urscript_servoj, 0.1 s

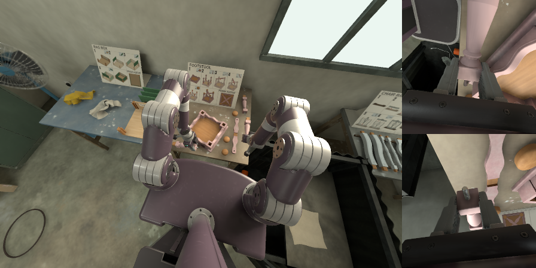R joints 0 44 47 94 -3 -35 -1, 455 -182 857, 50 3 -86, -7 100 0, 35. L joints 3 57 24 114 -51 -18 -45, 312 148 835, -4 -24 -97, 100 -1 -4, 35. Torso joints 822. Base. Camera 4 16 1678, 44 12 -89, 26 -97 0
servoj([0.0012, 0.7611, 0.8238, 1.6352, -0.0604, -0.6065, -0.0103]) # right
rq_move(159) # right
servoj([0.0521, 0.9950, 0.4218, 1.9841, -0.8837, -0.3186, -0.7772]) # left
rq_move(159) # left
set_torso([0.822])
set_base([0.000, 0.000, 0.0000])

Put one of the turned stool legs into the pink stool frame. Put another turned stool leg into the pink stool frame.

servoj([0.0026, 0.7318, 0.8210, 1.6570, -0.0626, -0.5978, -0.0090]) # right
rq_move(254) # right
servoj([0.2404, 1.0563, 0.1764, 2.1606, -1.4681, -0.4089, -0.4441]) # left
rq_move(255) # left
set_base([0.000, 0.000, -0.0001])
